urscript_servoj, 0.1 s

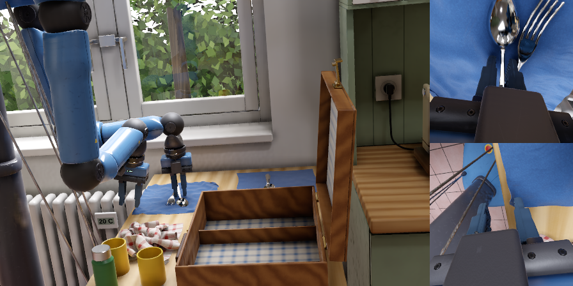R joints -48 -12 110 12 -100 -7, 226 17 40, -17 11 -98, 82 -53 -21, 37. L joints -29 1 93 0 -95 -86, 399 36 20, 0 0 -100, -90 43 0, 17. Torso joints 770. Base. Camera -185 -1514 659, 41 87 -28, 89 -45 -10
servoj([-0.8446, -0.2166, 1.9252, 0.2075, -1.7371, -0.1245]) # right
rq_move(155) # right
servoj([-0.5096, 0.0251, 1.6318, 0.0045, -1.6568, -1.5026]) # left
rq_move(209) # left
set_torso([0.770])
set_base([0.000, 0.000, 0.0000])

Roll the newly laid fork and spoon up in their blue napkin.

servoj([-0.5209, 0.0263, 1.6278, 0.0046, -1.6538, -1.4098]) # left
